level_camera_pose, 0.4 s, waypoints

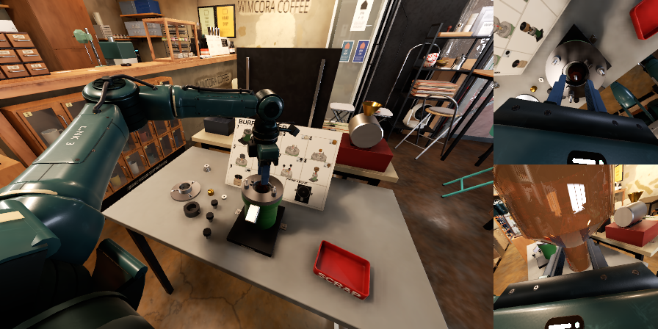R 515 255 226, -60 -1 80, 80 0 60, 42. L 48 328 414, 0 100 0, 14 0 -99, 36. Base. Head 29 35. Camera 531, 0 57 82, 100 0 0
R629564307440499580580500560042 L512582353500600500514500401036 B500500500 E500500

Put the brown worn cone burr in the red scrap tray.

R629564307440499580580500560032 L512588353
